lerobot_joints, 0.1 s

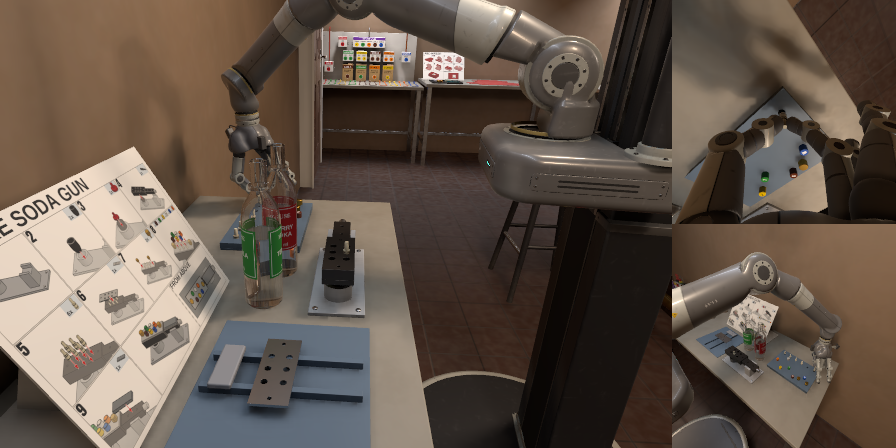R joints 5 63 -24 67 3 65 82, 706 -228 66, -5 -6 -100, -61 -79 8, 1, tips 0 -12 175, 30 102 173, 0 12 177, -30 101 173. Torso joints 763. Base. Camera 298 879 451, 15 -91 -39, -98 -17 2
{"j1.pos": 4.6, "j2.pos": 63.4, "j3.pos": -23.9, "j4.pos": 66.8, "j5.pos": 3.0, "j6.pos": 65.0, "j7.pos": 81.5, "grip.pos": 1, "thumb_x.pos": 0.0, "thumb_y.pos": -12.5, "thumb_z.pos": 174.9, "index_x.pos": 30.3, "index_y.pos": 102.3, "index_z.pos": 172.8, "middle_x.pos": 0.0, "middle_y.pos": 12.3, "middle_z.pos": 176.8, "ring_x.pos": -30.3, "ring_y.pos": 101.3, "ring_z.pos": 173.2, "t1.pos": 762.6, "forward.pos": 0.0, "left.pos": 0.0, "turn_left.pos": 0.0}

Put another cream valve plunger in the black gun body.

{"j1.pos": 3.7, "j2.pos": 61.3, "j3.pos": -24.2, "j4.pos": 69.6, "j5.pos": 2.9, "j6.pos": 64.6, "j7.pos": 81.6, "grip.pos": 0, "thumb_x.pos": 0.0, "thumb_y.pos": 2.0, "thumb_z.pos": 168.0, "index_x.pos": 30.3, "index_y.pos": 96.8, "index_z.pos": 175.2, "middle_x.pos": 0.0, "middle_y.pos": -11.4, "middle_z.pos": 164.8, "ring_x.pos": -30.3, "ring_y.pos": 95.3, "ring_z.pos": 176.2, "t1.pos": 762.6, "forward.pos": 0.2, "left.pos": 0.0, "turn_left.pos": 0.0}
